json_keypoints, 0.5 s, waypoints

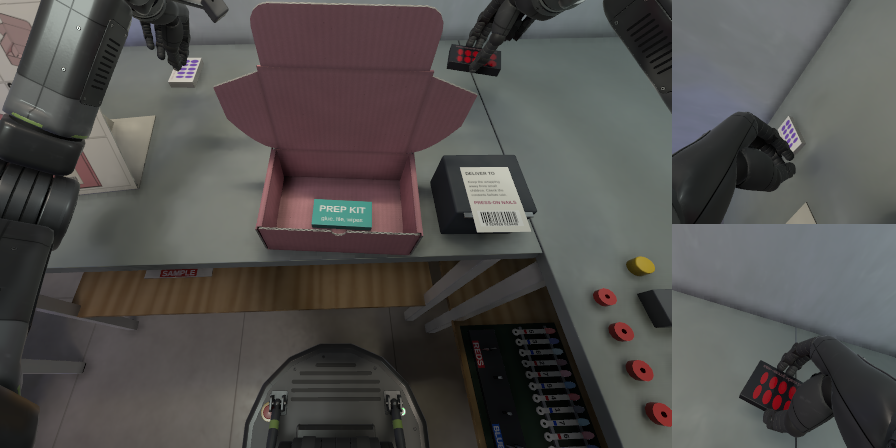R 685 -255 903, 6 25 -97, 97 -22 1, 51, tips 16 12 125, 24 78 125, 6 78 125, -10 43 56, -22 42 51. L 683 291 889, 2 34 -94, -100 2 -1, 0, tips 15 -42 124, 21 -58 125, 4 -50 125, -13 -51 122, -28 -52 109. Base. Head 0 50. Camera 172 0 1210, 47 0 -88, 0 -100 0
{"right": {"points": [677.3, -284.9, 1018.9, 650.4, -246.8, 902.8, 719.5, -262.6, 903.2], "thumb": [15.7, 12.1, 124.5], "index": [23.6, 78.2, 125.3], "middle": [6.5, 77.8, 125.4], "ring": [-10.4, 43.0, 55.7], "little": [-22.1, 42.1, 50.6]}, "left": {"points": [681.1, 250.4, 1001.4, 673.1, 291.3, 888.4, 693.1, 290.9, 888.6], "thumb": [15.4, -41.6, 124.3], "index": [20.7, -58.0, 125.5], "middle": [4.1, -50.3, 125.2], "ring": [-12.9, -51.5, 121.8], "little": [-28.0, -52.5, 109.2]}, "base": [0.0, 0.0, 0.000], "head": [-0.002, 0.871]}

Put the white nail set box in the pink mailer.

{"right": {"points": [678.3, -284.8, 1017.0, 658.2, -248.4, 901.0, 713.0, -260.9, 901.2], "thumb": [16.8, 26.2, 123.3], "index": [22.7, 70.8, 124.6], "middle": [6.1, 70.9, 123.4], "ring": [-10.2, 42.5, 56.0], "little": [-21.5, 41.7, 50.9]}, "left": {"points": [702.9, 260.4, 992.3, 686.5, 301.6, 879.2, 723.4, 300.8, 879.6], "thumb": [15.4, -28.4, 124.3], "index": [20.7, -65.3, 125.7], "middle": [4.1, -63.5, 125.2], "ring": [-11.9, -62.5, 121.3], "little": [-28.0, -65.0, 109.2]}, "base": [-0.2, 0.0, 0.000], "head": [-0.005, 0.870]}
